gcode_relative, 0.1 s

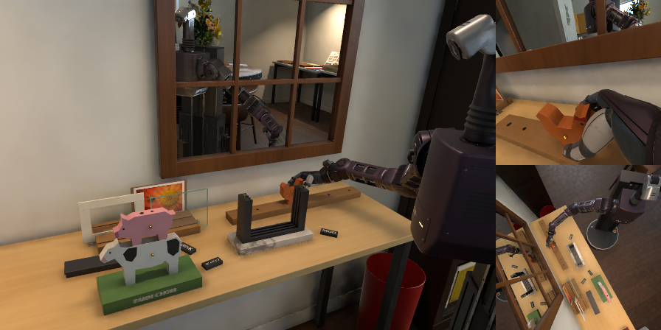R 407 -576 81, 60 50 -63, 64 -76 0, 54, tips 8 6 104, 18 73 106, 4 73 105, -10 77 102, -23 78 91. Base. Camera 346 740 684, 17 -91 -37, -98 -21 6

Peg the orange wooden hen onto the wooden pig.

G91 G1 X-0.3 Y0.1 Z-0.1 A0.0 B0.0 C0.0 S52.1
M100 (thumb) 0.5 3.4 0.0
M100 (index) 0.0 -3.0 0.0
M100 (middle) 0.0 -3.0 0.0
